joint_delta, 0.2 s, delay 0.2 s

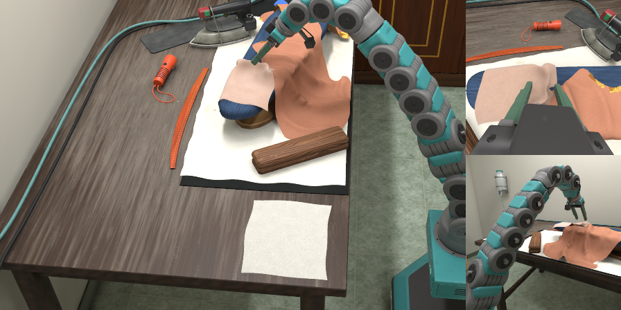R joints 13 10 3 4 -5 32 -3, 677 -227 946, 57 -19 -80, -31 -95 0, 47. Torso joints 206. Camera 426 1395 2047, 16 -72 -67, -99 -15 -7

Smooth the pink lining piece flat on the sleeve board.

R506480504532494480497463
